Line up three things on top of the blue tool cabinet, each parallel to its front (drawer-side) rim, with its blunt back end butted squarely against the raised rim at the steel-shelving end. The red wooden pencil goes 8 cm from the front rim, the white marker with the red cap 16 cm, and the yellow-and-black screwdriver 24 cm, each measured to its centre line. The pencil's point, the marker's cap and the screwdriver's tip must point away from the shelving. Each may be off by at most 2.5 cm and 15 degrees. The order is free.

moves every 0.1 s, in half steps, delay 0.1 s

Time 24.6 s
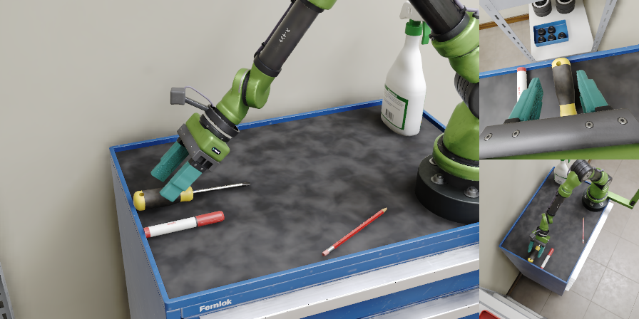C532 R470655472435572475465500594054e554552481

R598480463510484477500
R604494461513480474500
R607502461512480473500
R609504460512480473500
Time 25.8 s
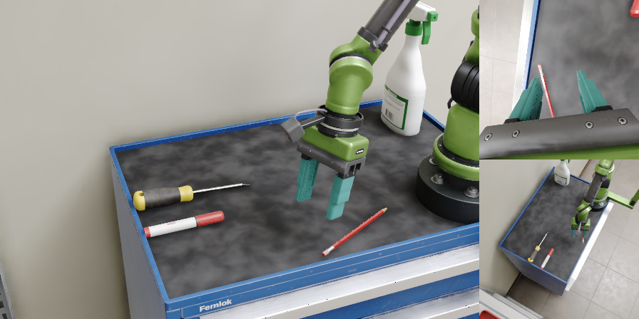C532 R536653449487598488431500572054e590537474

R540512486
R513504494
R502500499500500497500
hold
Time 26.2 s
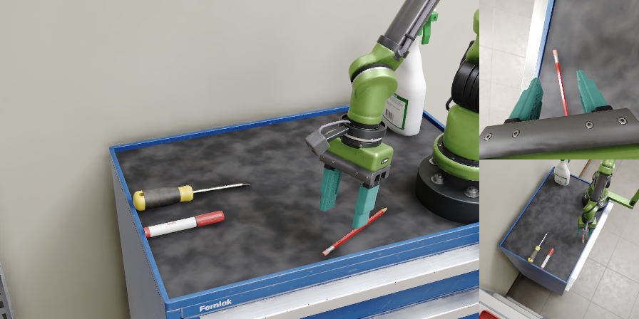C532 R541655447489599489430500571054e592537474

hold
R499530498500500500478
R499558498
R502562499
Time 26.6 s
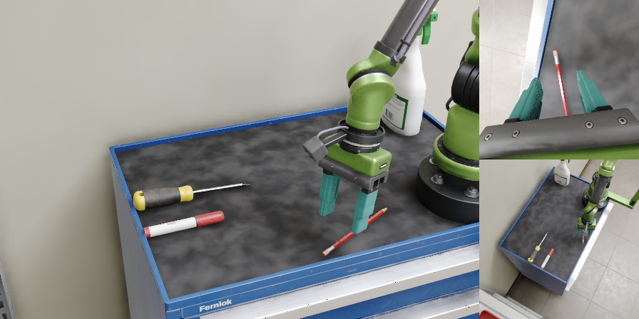C532 R541661447489599489430500571050e586539470

R502548499
R500526500
hold
R500500500
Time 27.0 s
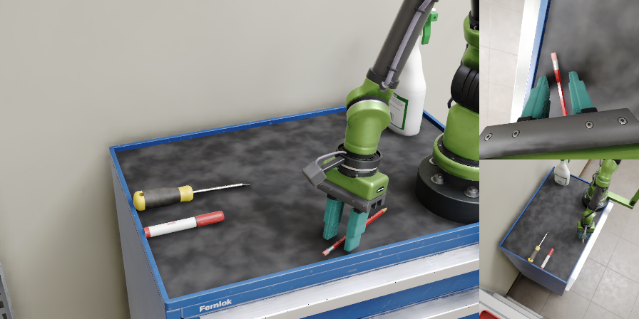C532 R541667447489599489430500571032e579541466

hold
R500500500500502500500
hold
hold
R500500500500500500468
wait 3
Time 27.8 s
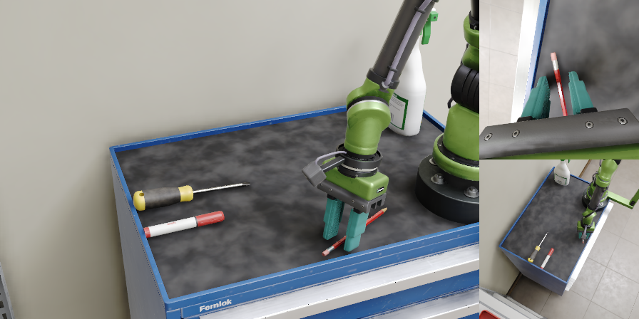C532 R541667447489599489430500572025e579541466

hold
hold
hold
hold
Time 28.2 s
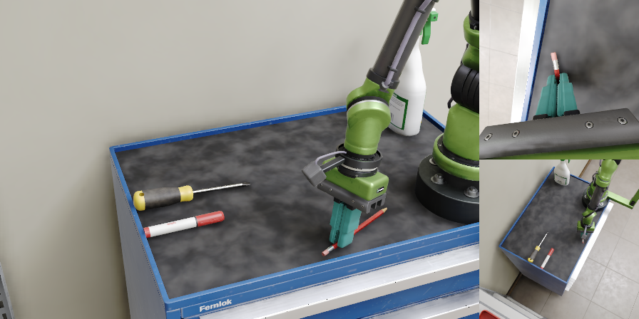C532 R541667447489599489430500572005e579541466

R499494498
R493468498
R483444498
R457442494500508500500
R427456489500516500500
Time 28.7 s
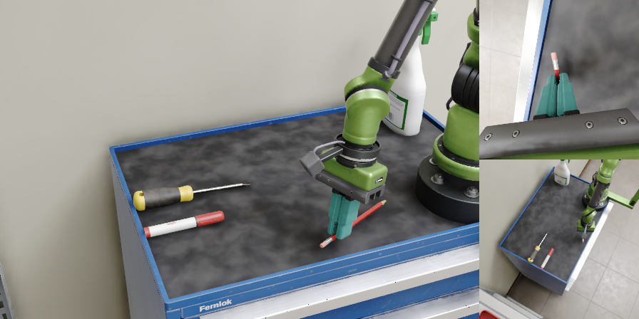C532 R538660447489599489431500572005e586539469

R408478486500520500500
R402496486500522500500
R399504485500524500500
R399504485501524502500
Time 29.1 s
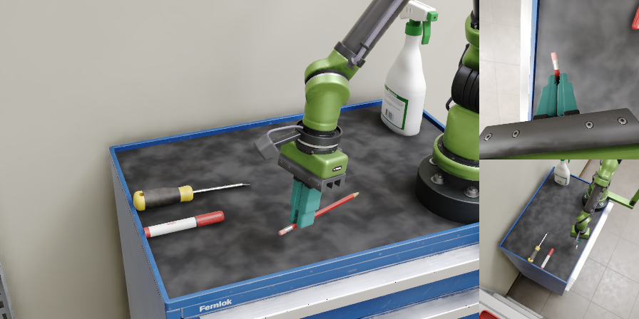C532 R519656444488599491442501582005e576543462

R399504485500522503500
R399506485500522503500
R401512484498524501500
R406518485500522500500e436550474
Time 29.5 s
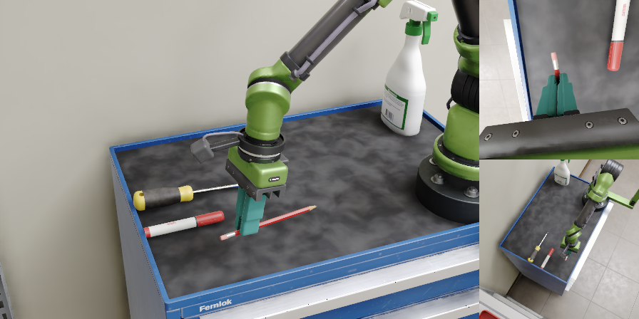C532 R498657440486599494457500590005e563552454

R422526488500516500500
R441528490500510503500
R468520495
hold
